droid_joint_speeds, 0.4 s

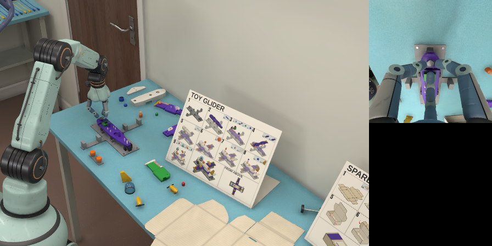R joints -18 22 96 -4 52 65, 465 156 63, 0 0 -100, 72 -69 0, 20, tips 0 -17 146, 17 9 147, -15 9 147. Torso joints 157. Base. Camera -774 -1222 1300, 65 49 -57, 60 -80 0

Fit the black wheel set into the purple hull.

[0.41, -0.28, 0.21, 0.10, 0.04, -0.74, 0.49, 0.000, -0.076, 0.002, 0.061, 0.039, 0.000, -0.062, 0.035, 0.000, 0.000, 0.000, 0.000, 0.000]
